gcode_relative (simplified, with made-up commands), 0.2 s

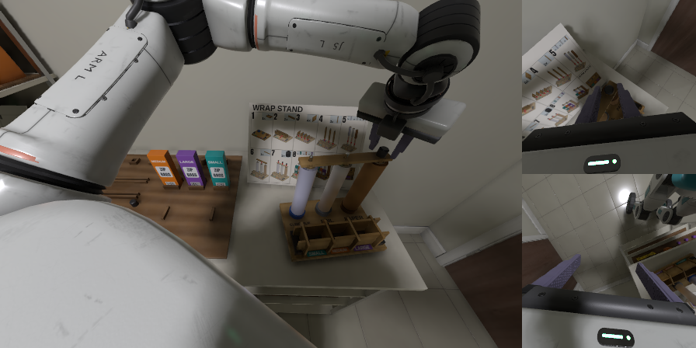R 340 -390 311, 0 0 -100, 0 100 0, 128. L 581 -11 276, 55 -11 -83, -21 -98 0, 38. Base. Head 34 45. Camera 138 45 526, 59 39 -71, 56 -83 0

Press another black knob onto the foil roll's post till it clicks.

T2 G91 G1 X0.1 Y0.8 Z7.6 A-0.2 B0.2 C-0.2 S37.8
